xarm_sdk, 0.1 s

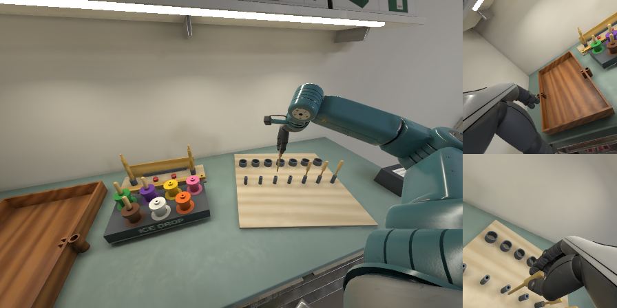R 442 -504 208, 0 0 -100, 64 -77 0, 4, tips 15 37 124, 24 56 125, 6 55 125. L 388 391 315, 0 0 -100, -100 0 0, 96, tips 15 12 123, 21 -106 124, 4 -106 125. Base. Head -38 33. Camera 171 -55 503, 66 -52 -54, -62 -79 0
right.set_servo_cartesian([441.5, -504.1, 208.2, 179.8, -0.1, 40.0])
right.set_gripper_position(35)
right.move_thumb(15.3, 36.8, 123.8)
right.move_index(24.4, 56.4, 125.4)
right.move_middle(6.4, 55.1, 125.3)
left.set_servo_cartesian([388.5, 391.0, 315.3, 179.9, 0.1, -90.0])
left.set_gripper_position(850)
left.move_thumb(15.1, 12.0, 123.1)
left.move_index(21.2, -105.7, 124.2)
left.move_middle(4.1, -106.2, 125.3)
base.move(0.0, 0.0, 0.0)
head.move(-38.0, 33.0)

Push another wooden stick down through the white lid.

right.set_servo_cartesian([459.0, -451.0, 219.4, 179.8, -0.1, 40.9])
right.set_gripper_position(0)
right.move_thumb(16.2, 46.5, 120.5)
right.move_index(23.1, 51.2, 123.4)
right.move_middle(6.2, 50.7, 123.3)
left.set_servo_cartesian([388.5, 391.0, 315.3, 179.9, 0.0, -90.0])
